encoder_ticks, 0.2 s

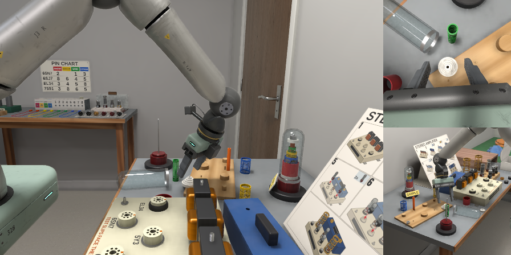R joints -16 41 0 97 26 62 39, 487 214 860, -36 30 -88, 64 77 0, 64. Torso joints 483. Camera 458 -465 1125, 5 98 -21, 100 -4 2
1868,2512,2044,3148,2345,2754,2491,64,483

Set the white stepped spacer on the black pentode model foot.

1871,2536,2047,3151,2349,2729,2479,64,483
